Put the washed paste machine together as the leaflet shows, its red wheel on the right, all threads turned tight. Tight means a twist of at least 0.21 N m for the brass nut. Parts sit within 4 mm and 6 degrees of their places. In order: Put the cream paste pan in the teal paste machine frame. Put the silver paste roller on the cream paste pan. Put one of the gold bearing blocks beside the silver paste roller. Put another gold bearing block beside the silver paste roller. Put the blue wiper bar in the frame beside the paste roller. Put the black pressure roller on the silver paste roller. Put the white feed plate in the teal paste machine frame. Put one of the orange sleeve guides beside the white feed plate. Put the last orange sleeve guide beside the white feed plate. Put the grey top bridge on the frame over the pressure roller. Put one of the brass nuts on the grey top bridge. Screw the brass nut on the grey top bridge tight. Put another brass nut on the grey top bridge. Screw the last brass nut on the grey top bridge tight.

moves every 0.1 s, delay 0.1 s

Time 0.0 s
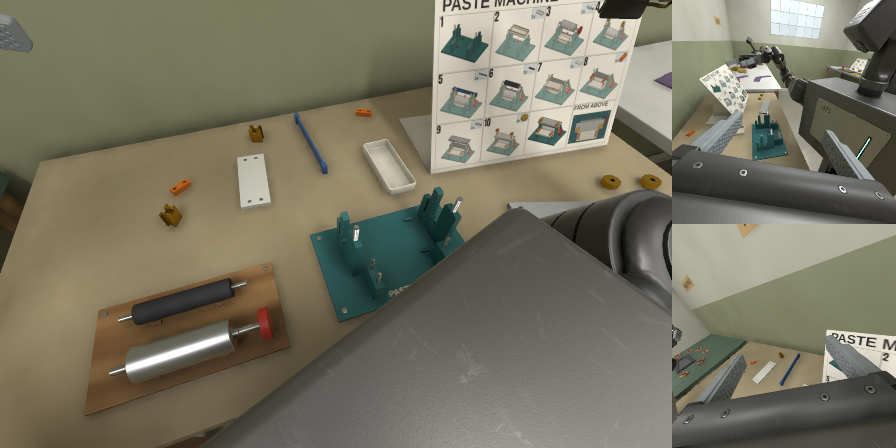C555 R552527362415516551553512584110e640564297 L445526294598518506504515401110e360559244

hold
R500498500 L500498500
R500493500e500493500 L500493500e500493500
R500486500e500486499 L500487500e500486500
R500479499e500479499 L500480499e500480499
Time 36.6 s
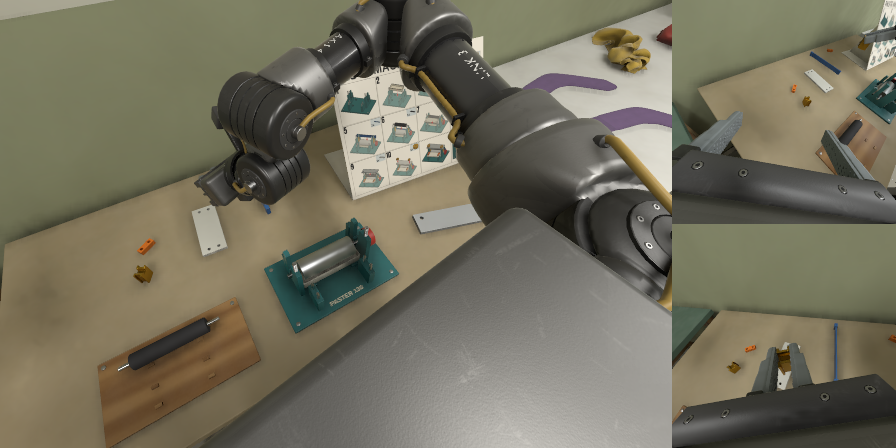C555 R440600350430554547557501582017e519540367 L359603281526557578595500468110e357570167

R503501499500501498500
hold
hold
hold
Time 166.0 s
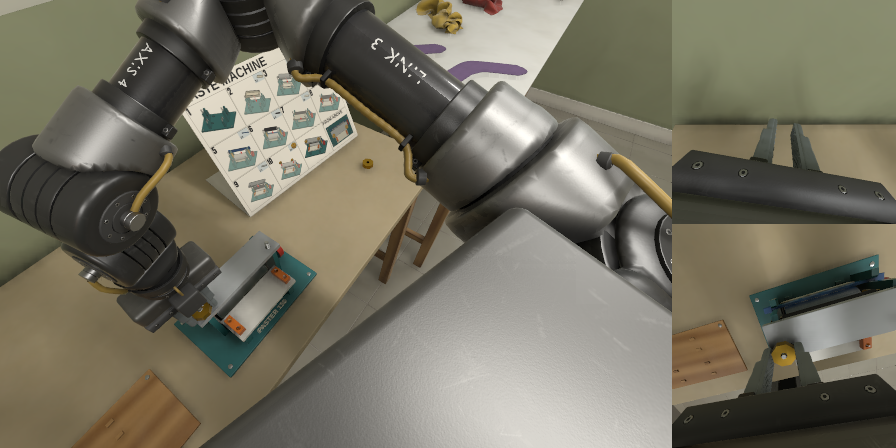C555 R444620294500600501570500572029e479520334 L328602287445558561575500567021e351539185

R500500500500555501500e501507505
R500500500500556502500
R500500500500555502500
R500500500499556501500
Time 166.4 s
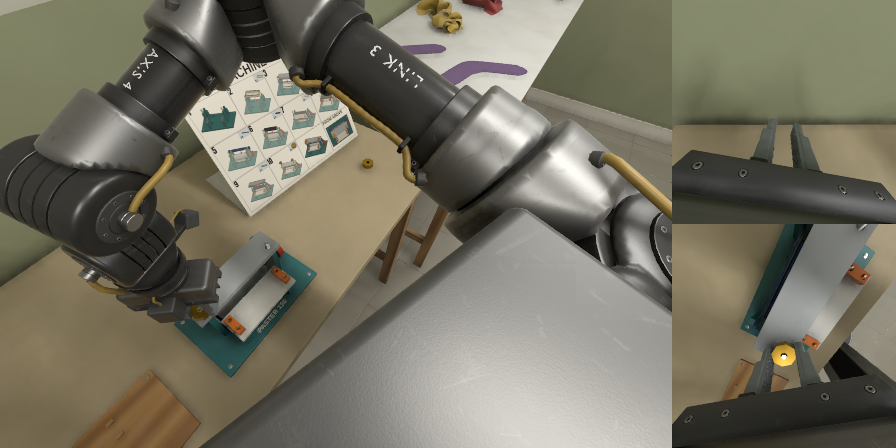C555 R444620294500600501600500502029e479523336 L328602287445558561575500567021e351539185

R500500500499553501500e501507504
R500500500499541501500
R500500500500528501500
R500500500500521501500
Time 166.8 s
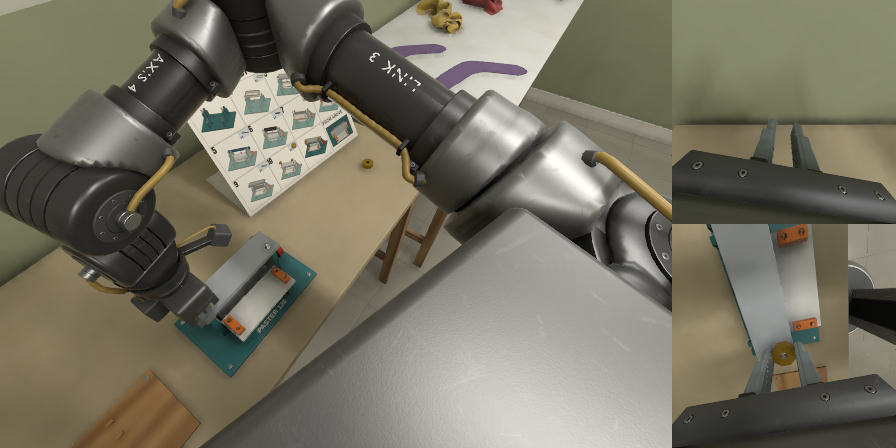C555 R444620294500600501580501440029e479527337 L328602287445558561575500567021e351539185

R500500500500519501500
R500500500500519501500
R500500500500520501500e501495499
R500500500500520501500e501489497
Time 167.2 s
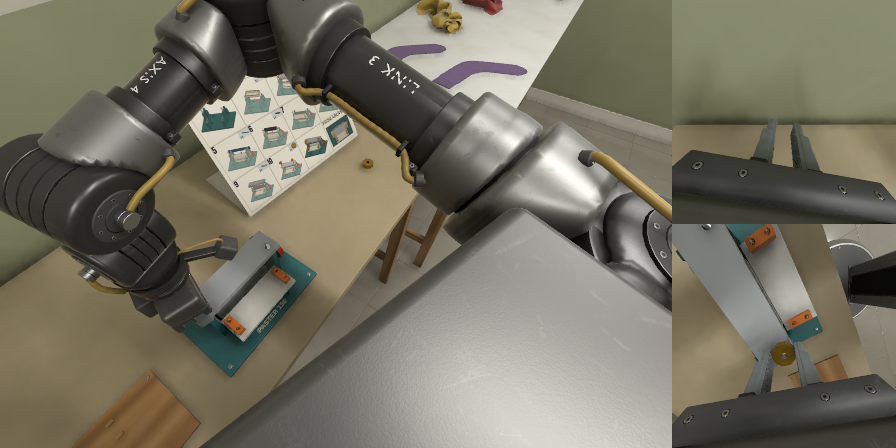C555 R444620294500600501561501420029e479528338 L328602287445558561575500567021e351539185

R500500500500519501500
R500500500500512501500
hold
R500500500500502500500
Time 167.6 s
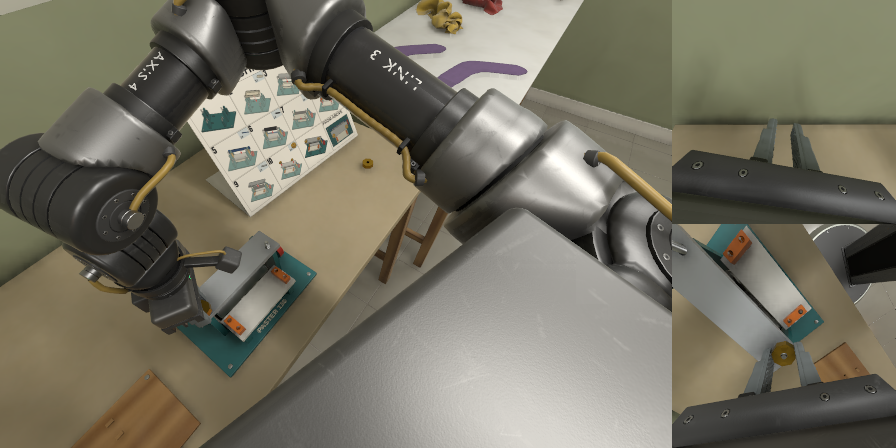C555 R444620294499600501544501410029e479526337 L328602287445558561575500567021e351539185

hold
hold
R500500500500501500511
hold
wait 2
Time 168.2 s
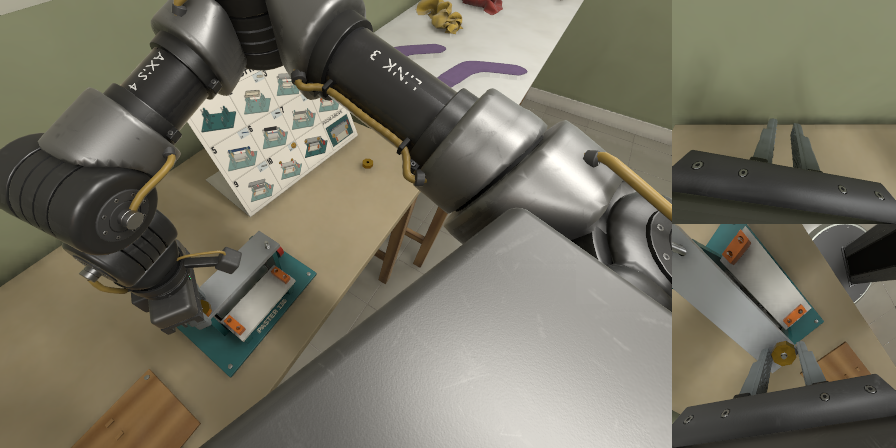C555 R444620294499600501543501410040e479526337 L328602287445558561575500567021e351539185

hold
hold
R501492500
R501484501
R505481507500499500500
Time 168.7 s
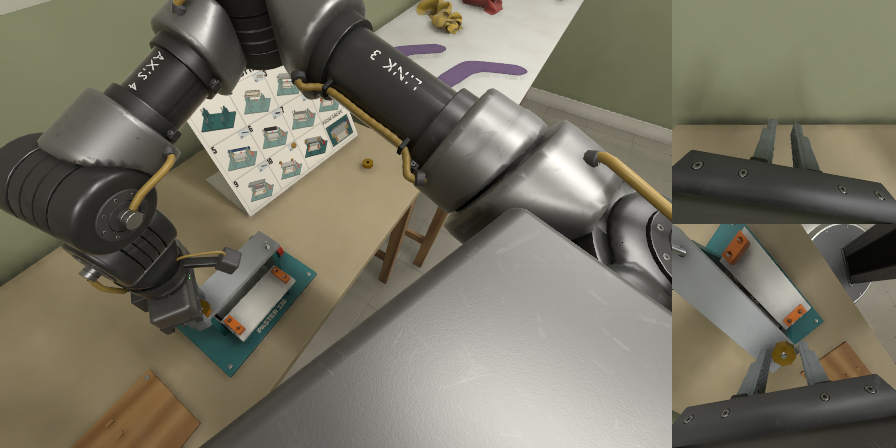C555 R444619294499600500542501409040e479525337 L328602287445558561575500567021e351539185

R511485515500498500500e517485511
R520492528500495500500e526489521
R526496538500493500509e534494529
R531500545500491500500e541498533
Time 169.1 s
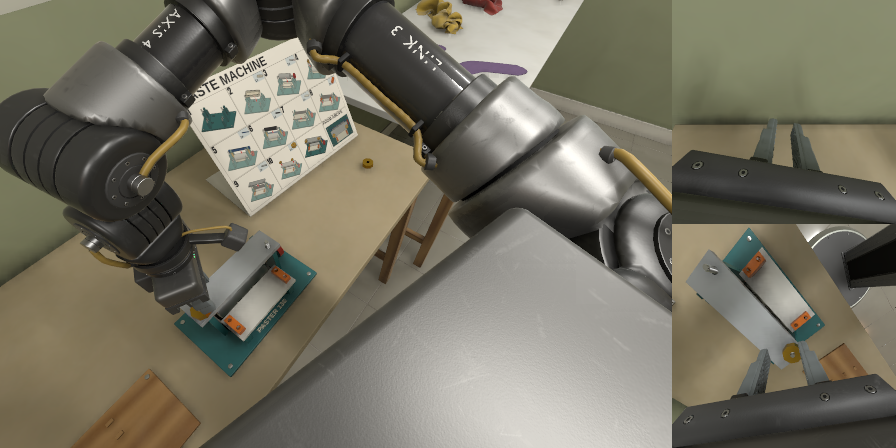C555 R448613300499600501546501411040e486520342 L328602287445558561575500567021e351539186

R532502546500490500521e544499532
R533503546500488500500
R532503546500487500500
R532504546500487499500
